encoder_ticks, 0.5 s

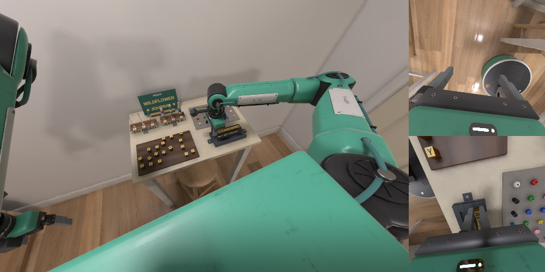R joints 78 56 -90 121 -101 85 -20, 477 -244 44, 0 -1 -100, 100 -8 0, 13. L joints 116 -14 134 135 97 47 67, 344 420 33, 0 0 -100, 0 -100 0, 110. Torso joints 559. Base. Head -24 53. Camera 122 -31 561, 54 -25 -80, -41 -91 0
2937,2684,1023,3429,898,3019,1824,13,3366,1888,3570,3581,3149,2580,2805,110,559,0,0,2048,1771,2652

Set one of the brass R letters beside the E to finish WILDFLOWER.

2926,2686,1018,3425,885,3009,1821,0,3366,1888,3569,3582,3149,2580,2805,110,559,0,0,2048,1771,2652
